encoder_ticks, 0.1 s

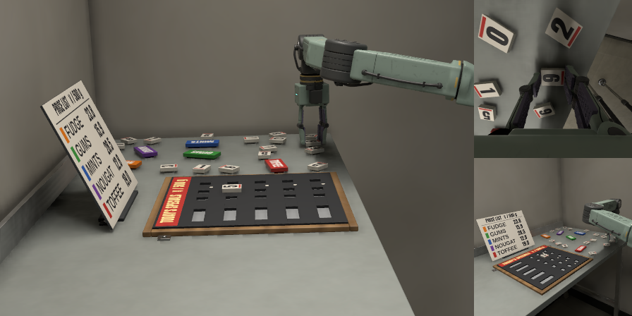R joints 17 100 94 76 80 89 -10, 581 -496 28, 0 0 -100, -99 -15 0, 41. Torso joints 618. Base. Camera 860 1618 485, -3 -97 -23, -100 4 -4
2237,3183,3116,2907,2956,3059,1934,41,618,0,0,2048

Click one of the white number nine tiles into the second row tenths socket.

2236,3193,3110,2906,2949,3068,1935,32,618,0,0,2048
